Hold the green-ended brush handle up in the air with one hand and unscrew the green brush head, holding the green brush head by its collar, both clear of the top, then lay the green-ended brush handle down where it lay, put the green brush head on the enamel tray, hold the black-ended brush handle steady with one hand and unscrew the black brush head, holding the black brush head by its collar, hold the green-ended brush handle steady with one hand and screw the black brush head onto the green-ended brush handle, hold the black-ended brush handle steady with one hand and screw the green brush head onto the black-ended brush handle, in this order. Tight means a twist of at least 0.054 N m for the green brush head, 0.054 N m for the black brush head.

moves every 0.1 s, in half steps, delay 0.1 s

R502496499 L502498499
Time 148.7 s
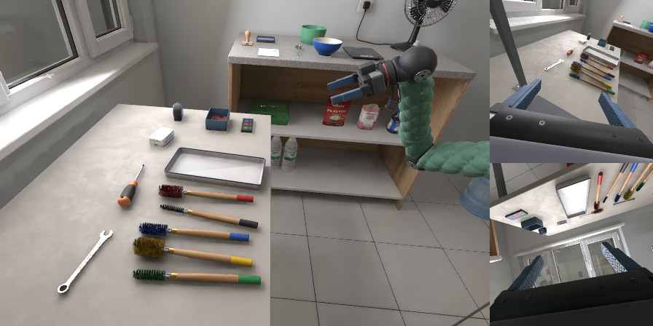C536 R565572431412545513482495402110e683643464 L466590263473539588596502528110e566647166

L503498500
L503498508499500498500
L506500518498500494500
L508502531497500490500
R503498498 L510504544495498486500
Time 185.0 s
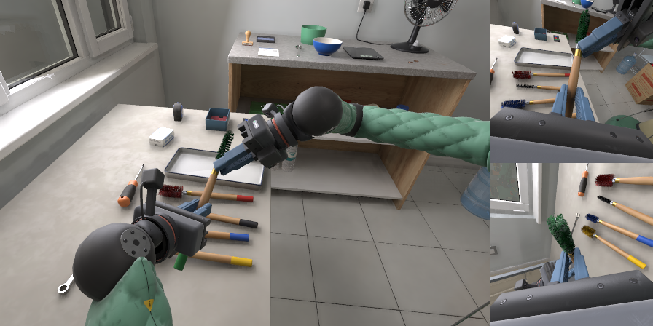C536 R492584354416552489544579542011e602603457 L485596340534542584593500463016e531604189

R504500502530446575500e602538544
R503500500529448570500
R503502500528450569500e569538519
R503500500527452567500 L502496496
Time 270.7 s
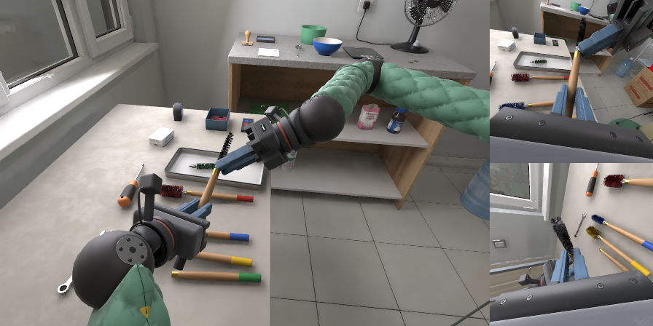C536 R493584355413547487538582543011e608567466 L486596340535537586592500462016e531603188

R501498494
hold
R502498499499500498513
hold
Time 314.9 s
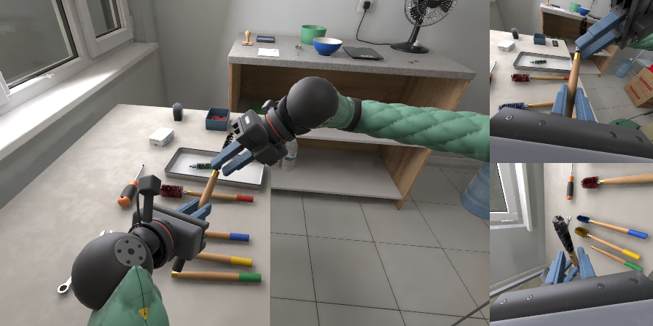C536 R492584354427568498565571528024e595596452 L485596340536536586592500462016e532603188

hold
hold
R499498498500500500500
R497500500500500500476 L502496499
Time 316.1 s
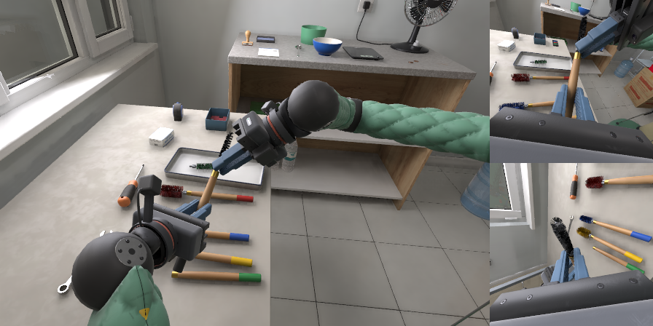C536 R491584354421561495555575535011e598598455 L486596340535537586592500462016e532603188

R504500502529444573500
R503500500530446575500
R503500500529448573500
R502502499529448570500e565542514 L502496496
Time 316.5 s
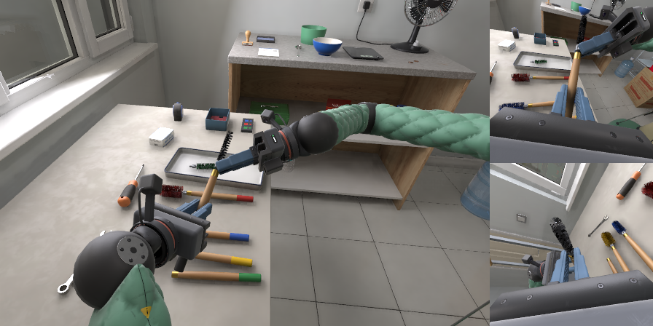C536 R491584355407520469497579561011e619606466 L486596340535537586593500462016e532603188

R502500499528448569500
R502500499528450569500
R503500500528452569500
R503500500528450569500
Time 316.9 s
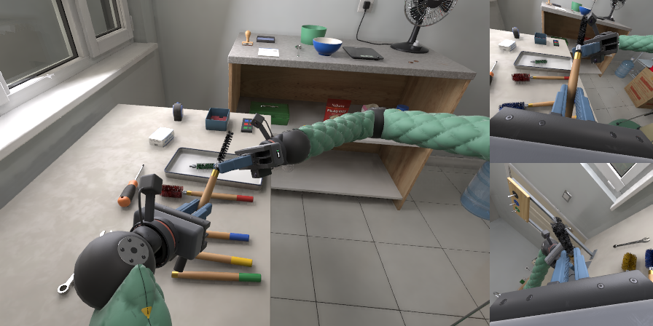C536 R492584355424486437439550562011e630611468 L486596340535537586593500463016e532603188

R502500499529450570500
R502500499530448575500
R500500497531446576500
R499498498534444579500
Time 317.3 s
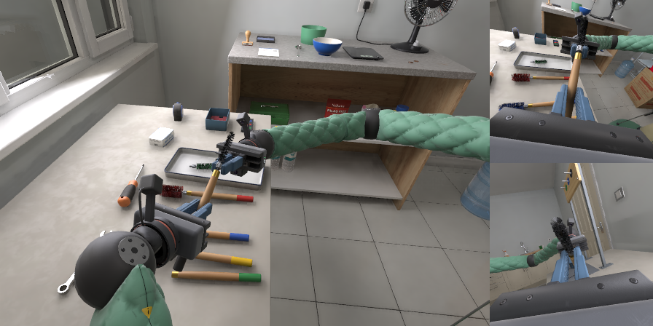C536 R492584355464471411407499538011e622611465 L486596340535537586593500463016e532603188

R499496498538444581500
R500496497540440588500
R499494496538438589500 L503496498
R501494494539436590500
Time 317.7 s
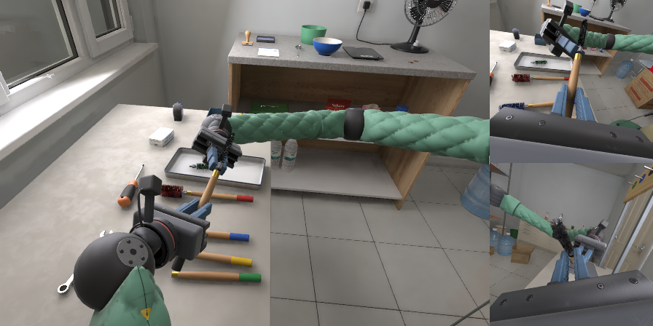C536 R492585356517489402419442493011e601605454 L486596340535536586593500463016e532604188

R501494494541436589500
R502494496541436589500
R502494496539434590500
R502494496539434590500e448418459
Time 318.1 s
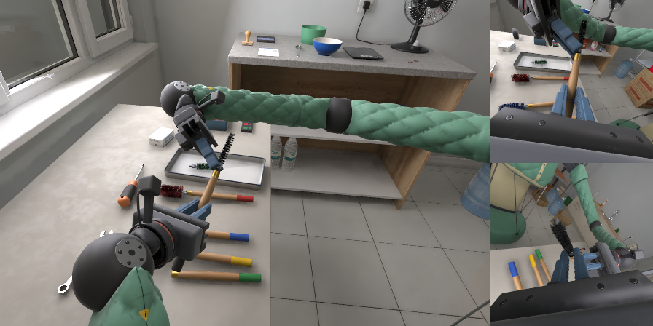C536 R491585356550537422481417448011e581590441 L486596340535536586593500462016e532604188

R502494496539434590500
R503494498539434590500
R503494498538436589500
R502496499538436589500
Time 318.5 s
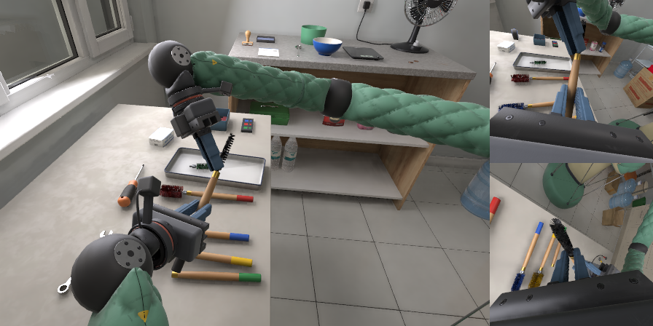C536 R492584355538584461556446438011e576575438 L486596340536536586592500462016e532604188

R502496499538436589500
R502496499537438587500
R504496499538436589500
R504496499538436589500
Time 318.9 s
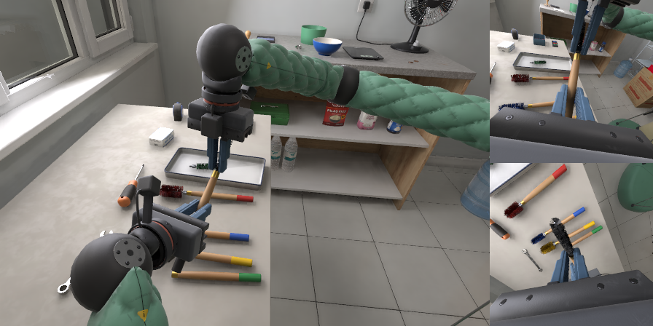C536 R492584355487599493594510468011e582568445 L486596340536536586592500461016e532604188

R503496500537436587500e571522559
R502498499536436585500
R503500500534442579500
R504498499526454563500e567560540 L502496499
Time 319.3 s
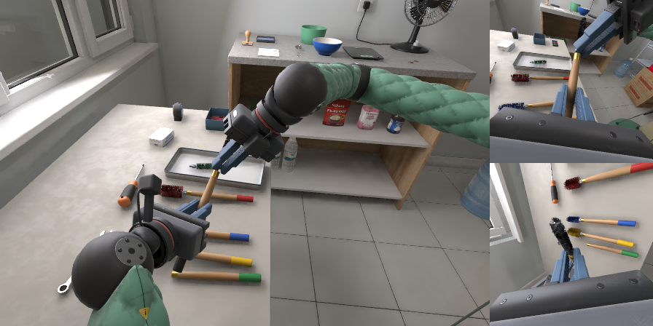C536 R492584355431572498570568520011e597571459 L486596340536537586592500462016e532603188

R503500498518468541500
R500500497507484520500
R500498497501496504500 L499496496
hold
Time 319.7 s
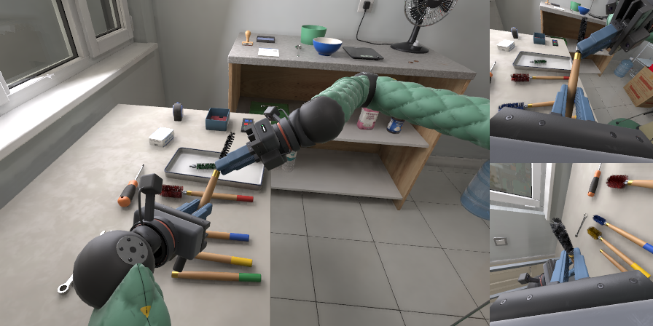C536 R492584355413547487537582544011e608579466 L486596340535537586592500462016e532603188

L500496497
R502498499500500500513
hold
R502498499
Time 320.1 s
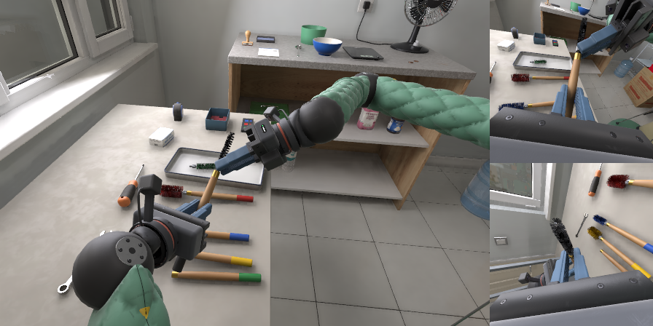C536 R492584355413547487537582544011e608579466 L486596340536537586592500462016e532603188

hold
R502496499498506491500
R502494496493518473500
R500492493486532451500
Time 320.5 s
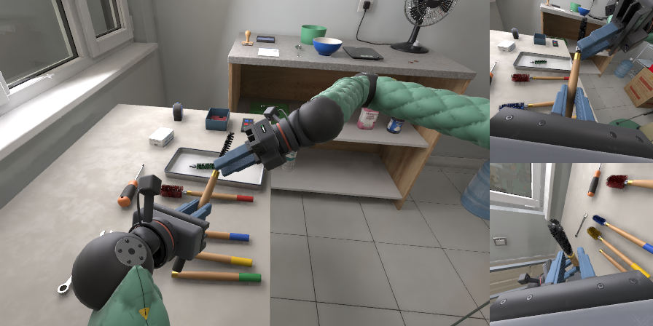C536 R492584355414549488540581543024e608579465 L486596340535537586592500462016e532604188

R500494493476550431500
R499494496469562418500
R500496497466568413500
R502494499465568412500e418484426
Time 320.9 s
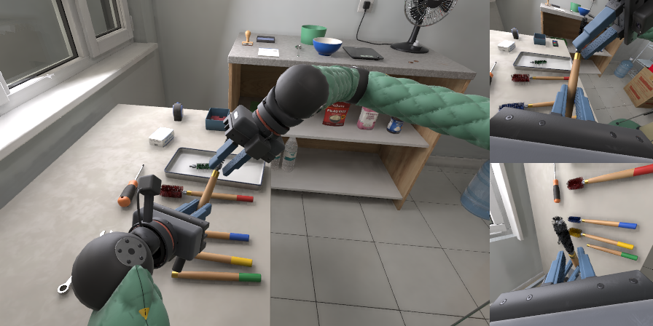C536 R491584355442581501581558512024e592572454 L486596340536537586592500462016e532604188

R502494499463568413500e435464439
R503496500462568411500e450446450 Le498508511
R501496502464568415500e460474455 L503498500e498510511
R501494502464568415500 L503494500e497500510
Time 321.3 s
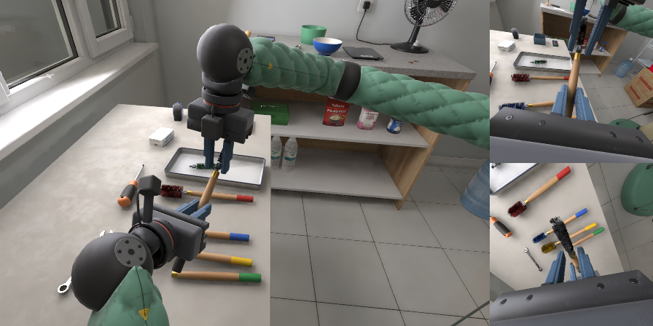C536 R491584355501600491591496460024e580563443 L486596340536537586592500462016e532604188

R501500502463568413500 Le497504512
R502502503463566413500
R501498502463566413500
R503498500463566416500e513574508
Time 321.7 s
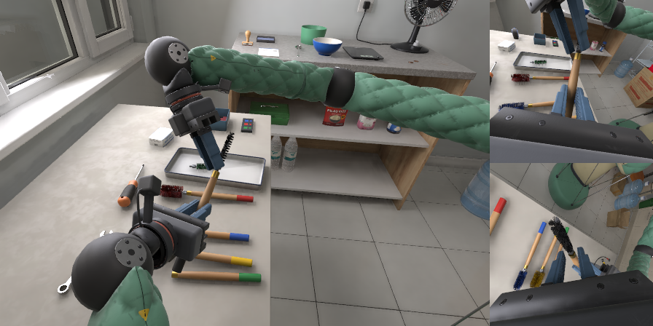C536 R491584355546577456541437434024e575570438 L486596340536537586592500462016e532603188

R504500499463566416500
R504500502463568413500
R504500502463566416500
R504500502461568414500
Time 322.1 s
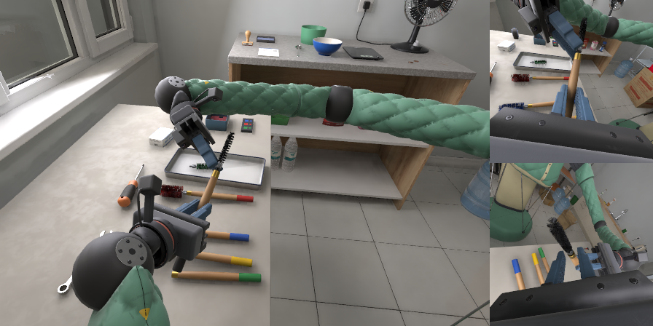C536 R491584355548530418466420451024e582585444 L486596340535537586592500462016e532603188

R504500499462570411500e603574566
R504498499464568415500
R504500499465566419500
R506500498466564421500
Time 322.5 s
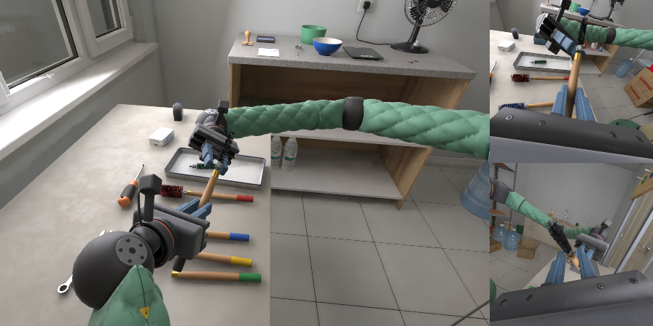C536 R491584355508487401411454499024e604598459 L486596340535537586592500462016e532603188

R505498496467560425500
R505498496469558428500
R505500494472556431500 L500498497
R506496495474554435500
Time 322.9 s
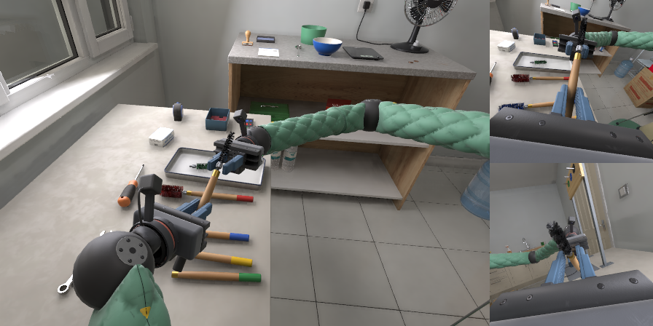C536 R491584355455475414411512544024e624604468 L486596340535537586592500462016e532603188

R506498495474554435500
R506498495475552436500e494534485
R505498494474550435500e472502489
R505492496475552436500e447468489
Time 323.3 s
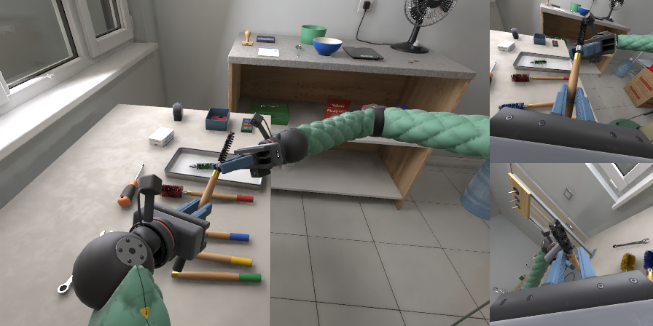C536 R492585355419493442449557564024e629610469 L486596340535537586592500462016e532603188

R505492496474554435500e427466479
R504494495472556431500e405470463
R502494496472554429500
R504494495471556427500
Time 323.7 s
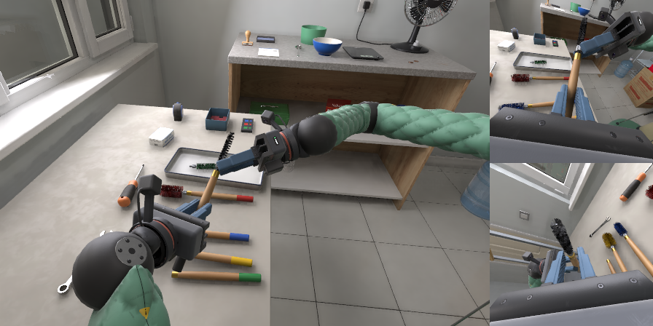C536 R492584355407527474508581558024e617604465 L486596340535537586592500462016e532603188

R505492494476550433500e393464440
R505492494480542445500
R503492498488528467500
R503496498495512484500
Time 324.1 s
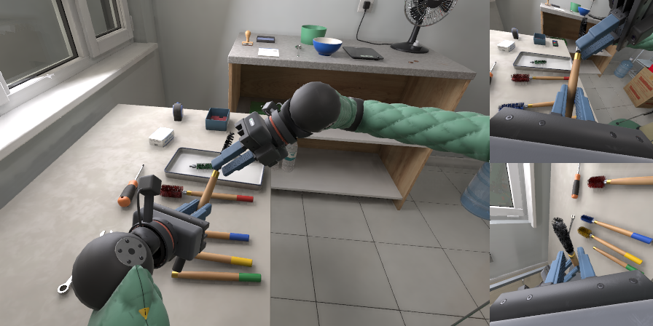C536 R492584355424565496561573531024e597597454 L486596340536537586592500462016e532604188

L503496500
hold
hold
R500496500 L502496499
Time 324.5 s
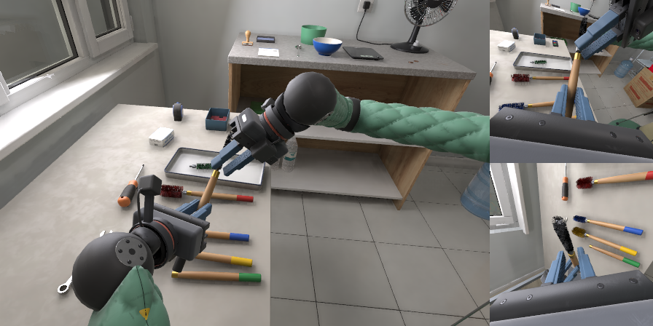C536 R492584354429570498567569526024e594596452 L486596340535537586592500462016e532604188

R497496500501500502476
hold
hold
hold
